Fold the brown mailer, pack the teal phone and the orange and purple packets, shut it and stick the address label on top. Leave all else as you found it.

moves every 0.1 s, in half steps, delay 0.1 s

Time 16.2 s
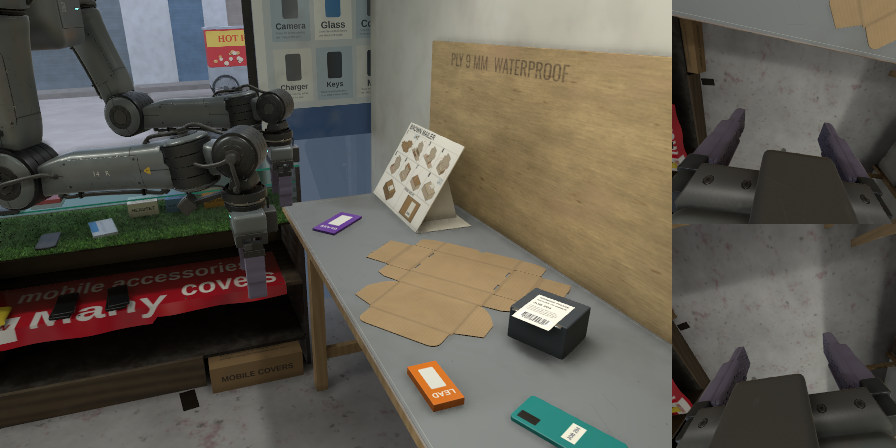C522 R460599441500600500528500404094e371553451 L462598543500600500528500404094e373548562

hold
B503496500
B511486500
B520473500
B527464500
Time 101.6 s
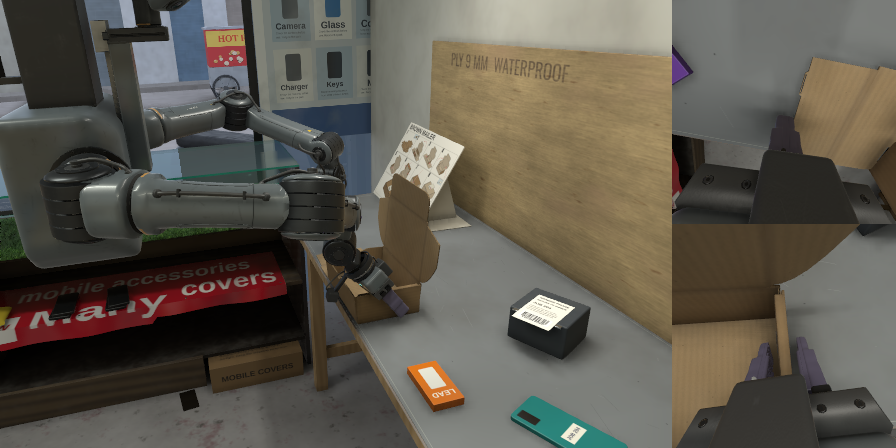C522 R529654505560579509536484408032e487563432 L490654595500600499534499406000e425556614

L516518508
L504510502500502500500
L499504493
L502502486e508494494
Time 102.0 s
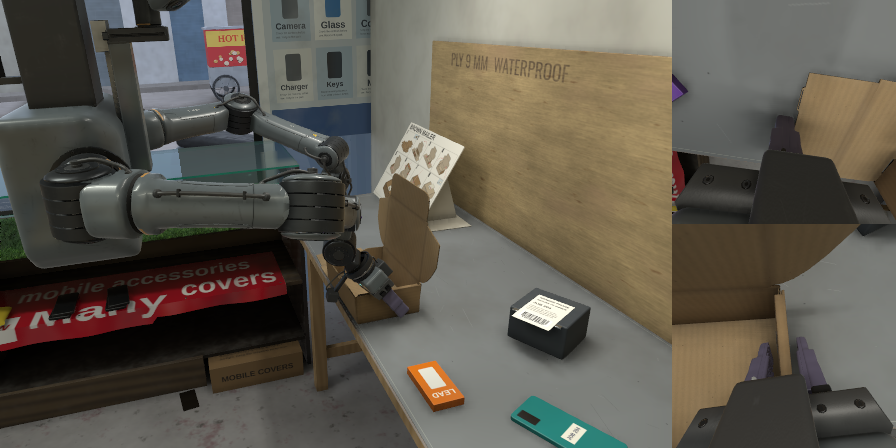C522 R529654505560579509536484408032e487563432 L493657596500600500530500405000e428558611

L501502489
L499500493
L499496493
L501490492
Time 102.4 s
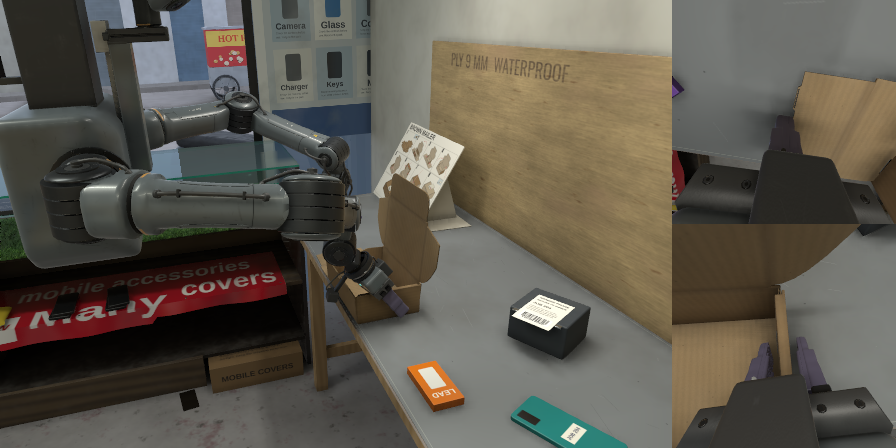C522 R529654505560579510536484408032e487563432 L494657595500600501531501405000e429557610

L500482490
L501476489496500498500
L502472486489500496500
L502470486479500493500
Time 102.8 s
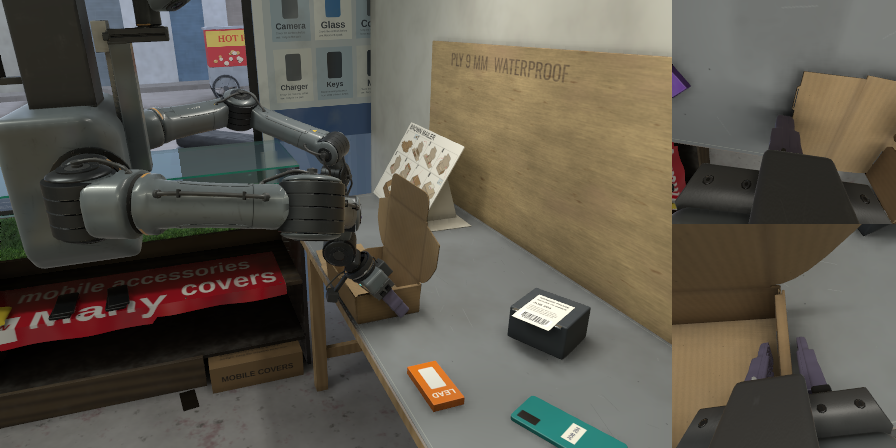C522 R529654505560579510536484408032e487563432 L494653594500600500531500405000e428555611

L504470479473502491500
L505472473469500489500
L508480468466500489500
L508490465464502490500
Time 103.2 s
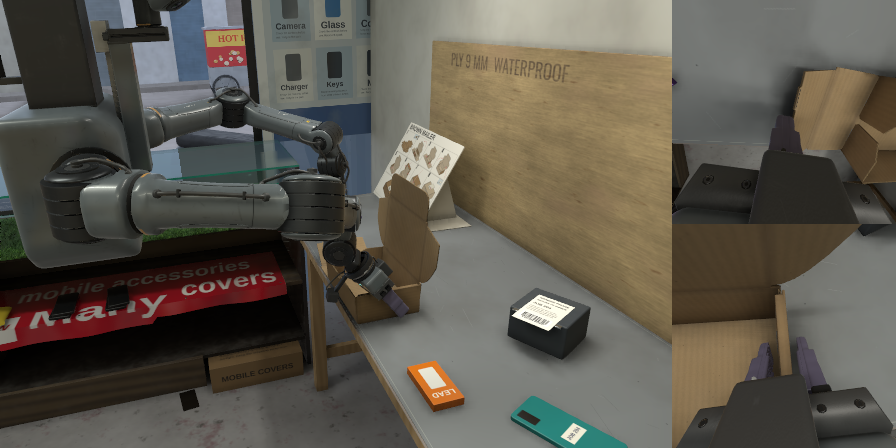C522 R529654505560579510536484408032e487563432 L495647590507598480530479407000e422555617

L510500461464500490500
L509506463467500490500
L505508468475500491500
L505508473484500492540e491512507
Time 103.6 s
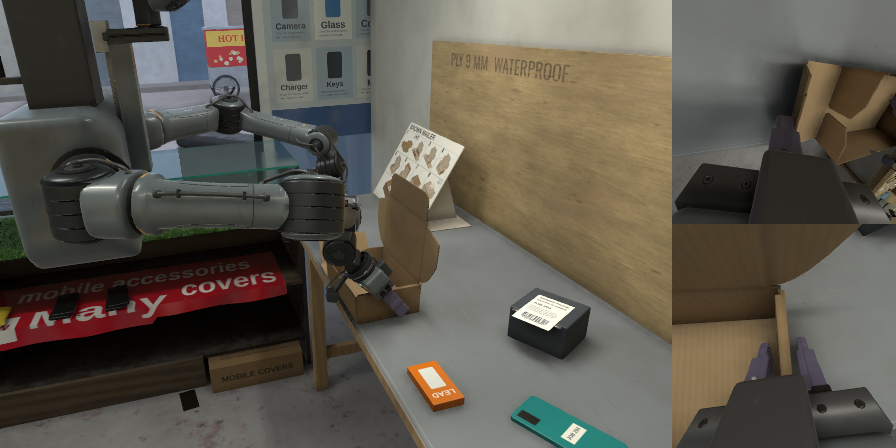C522 R529654505560579510536484408032e487563432 L497646583513590458527456415000e417560621

L502506483490500497540e498508501
L501504489496500498540e501504502
L499504496499500498540
L499502498500500500540
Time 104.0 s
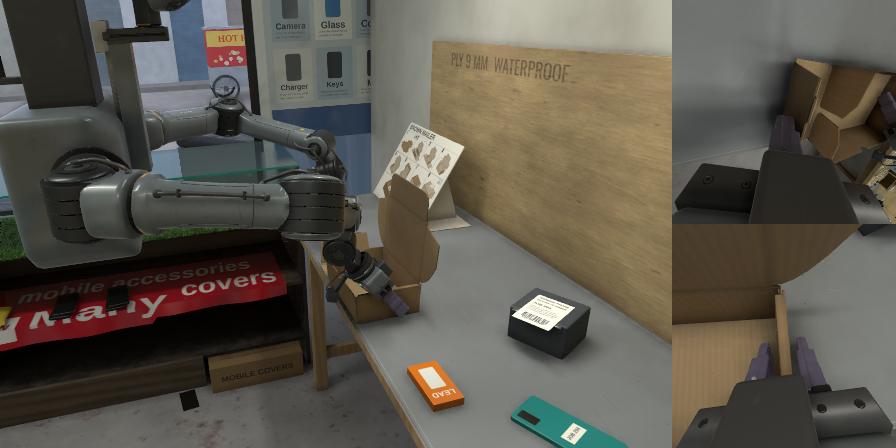C522 R529654505560579510536484408032e487563432 L498647581515587453527450417000e416562621

L498502497500500500540
L499502498500500500527
L497502500
L499500498
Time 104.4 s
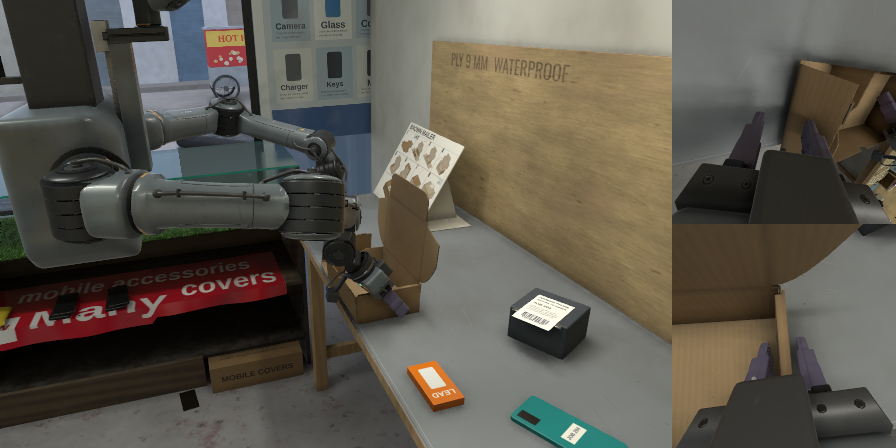C522 R529654505560579509536484408032e487563432 L498647580515587453526450417048e416562621

L500488490
L504474479
L508470465
L512472454
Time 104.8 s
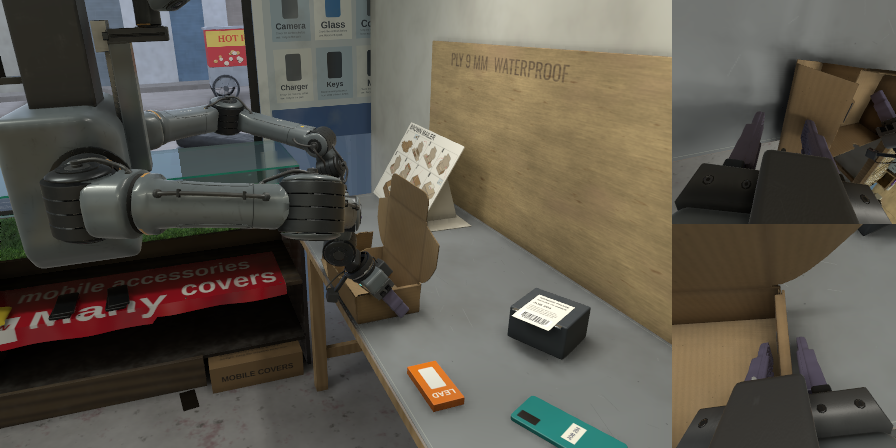C522 R529654505560579509536484408032e487563432 L499644577515587453527450417048e416561621

L513478452
L512486454504500499500
L513500459511496494500
L514510463514490486500
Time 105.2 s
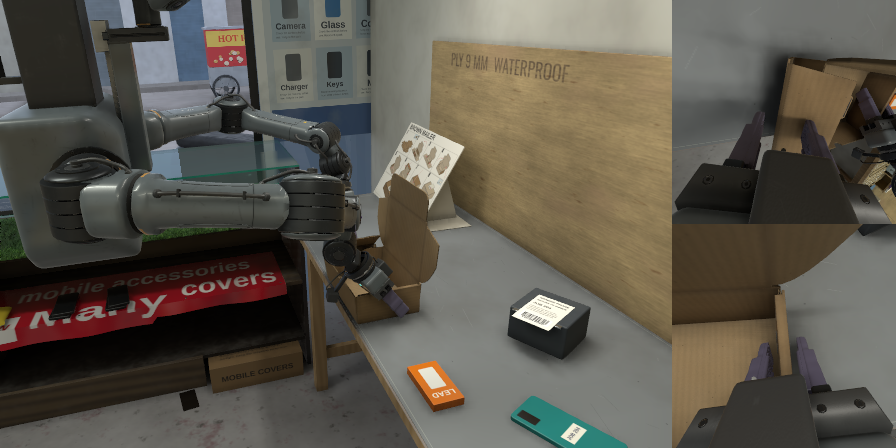C522 R529654505560579509536484408032e487563432 L503639567517588455527452416048e420560618

L517506464517486479500
Re501516504 L522498460517486476500e505496496
L521498463523488477500
L519504472529488479500
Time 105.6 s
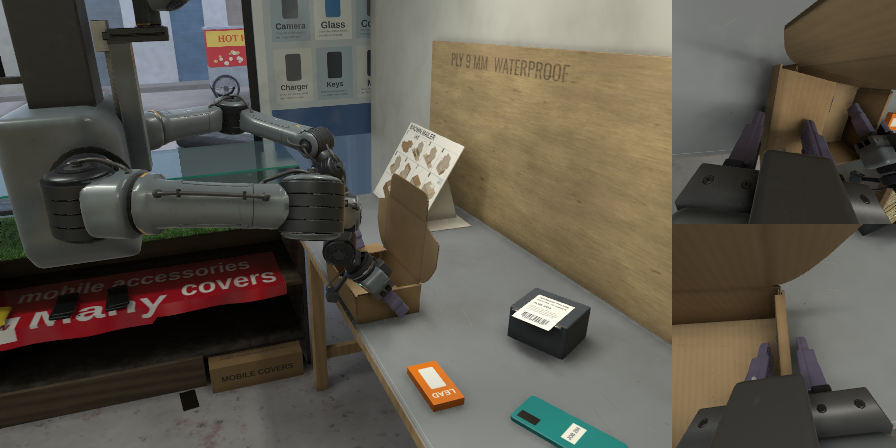C522 R529654505560579509536484408032e487563432 L507640558534589469528459413048e421560618

L513514484537492486500
L509524498544494491500
L507532502547494491500
L508536504549496492500
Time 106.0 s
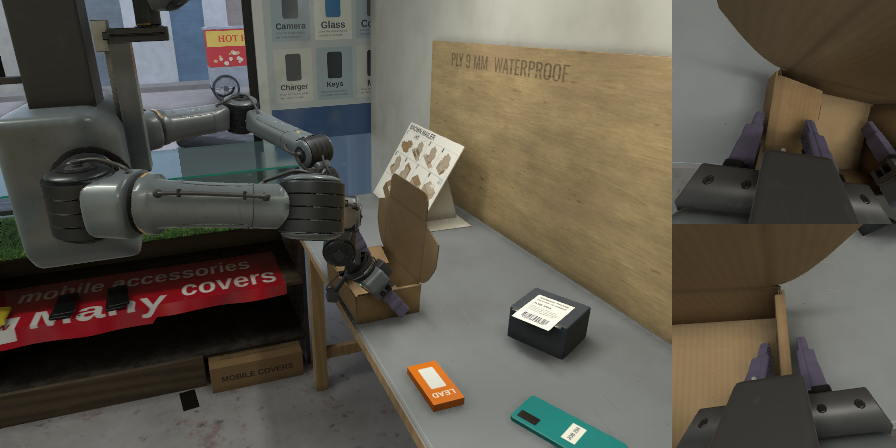C522 R529654505560579509536484408032e487563432 L511643555545589497530482406049e429558610

L507534505547500491500e553500428
L506530511540500489460
L504526515533500487460e526522459
L504522515524502489460e511534479
